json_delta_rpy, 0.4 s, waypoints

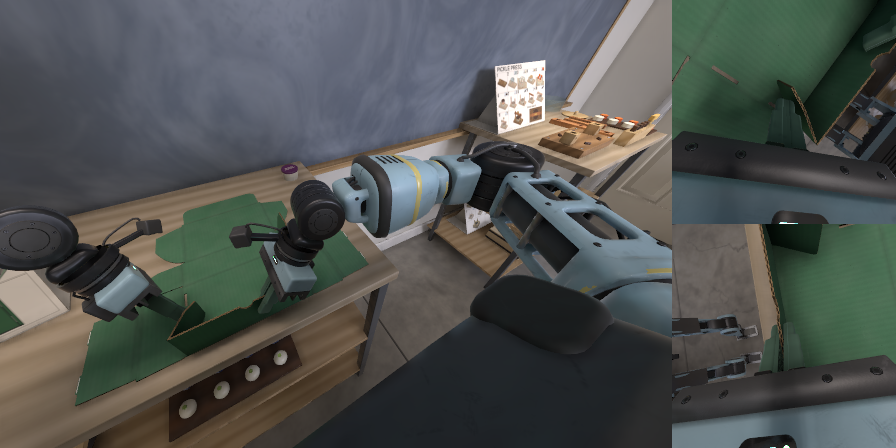R 425 -29 49, 0 56 -83, 100 0 0, 3. L 478 105 53, -20 -33 -92, -86 -39 33, 0. Base. Camera 186 -42 431, 64 -37 -68, -50 -87 0

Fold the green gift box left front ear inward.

{"right": {"position": {"x": -0.5, "y": 0.6, "z": -0.3}, "rotation": {"roll": 0.0, "pitch": 0.3, "yaw": 0.3}, "grip": 0.00}, "left": {"position": {"x": -15.7, "y": -22.3, "z": -0.6}, "rotation": {"roll": -2.1, "pitch": 7.5, "yaw": 12.5}}, "base": {"forward": 0.0, "left": 0.2, "turn_left": 0.0}}
